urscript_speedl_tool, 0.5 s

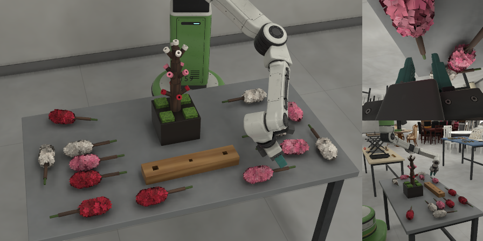R 365 1224 1272, 48 86 14, -28 0 96, 32. Base. Camera 2005, 1 63 77, 100 -1 0

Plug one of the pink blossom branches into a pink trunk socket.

speedl(in_tool([0.011, 0.000, 0.044, 0.00, 0.00, 0.00]), a=5)
rq_move(167)
set_base([0.000, 0.000, 0.000])
